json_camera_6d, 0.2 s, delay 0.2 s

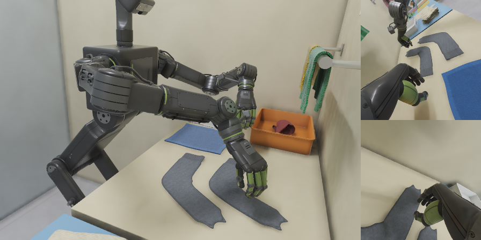R 187 185 711, -5 94 34, 70 28 -66, 24, tips 15 27 124, 21 66 126, 4 66 125, -13 67 122, -28 69 109. L 233 18 1037, -5 94 34, 16 -33 93, 24, tips 15 -27 124, 21 -66 125, 4 -66 126, -13 -67 122, -28 -69 109. Base. Camera 1293, 5 -94 -34
{"right": {"position": [0.187, 0.185, 0.711], "rotation": [0.713, -0.202, 0.671, 0.699, 0.277, -0.659], "gripper": 0.024, "thumb": [0.015, 0.027, 0.124], "index": [0.021, 0.066, 0.126], "middle": [0.004, 0.066, 0.125], "ring": [-0.013, 0.067, 0.122], "little": [-0.028, 0.069, 0.109]}, "left": {"position": [0.233, 0.018, 1.037], "rotation": [-0.986, -0.102, 0.135, 0.161, -0.327, 0.931], "gripper": 0.024, "thumb": [0.015, -0.027, 0.124], "index": [0.021, -0.066, 0.125], "middle": [0.004, -0.066, 0.126], "ring": [-0.013, -0.067, 0.122], "little": [-0.028, -0.069, 0.109]}, "base": [0.000, 0.000, 0.000]}

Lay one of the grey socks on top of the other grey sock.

{"right": {"position": [0.210, 0.198, 0.672], "rotation": [0.820, -0.157, 0.550, 0.570, 0.305, -0.763], "gripper": 0.024, "thumb": [0.015, 0.027, 0.124], "index": [0.021, 0.066, 0.126], "middle": [0.004, 0.067, 0.125], "ring": [-0.013, 0.067, 0.121], "little": [-0.028, 0.069, 0.109]}, "left": {"position": [0.233, 0.018, 1.037], "rotation": [-0.986, -0.103, 0.135, 0.161, -0.326, 0.932], "gripper": 0.024, "thumb": [0.015, -0.028, 0.125], "index": [0.021, -0.066, 0.126], "middle": [0.004, -0.066, 0.126], "ring": [-0.013, -0.067, 0.122], "little": [-0.028, -0.069, 0.109]}, "base": [0.000, 0.000, 0.000]}
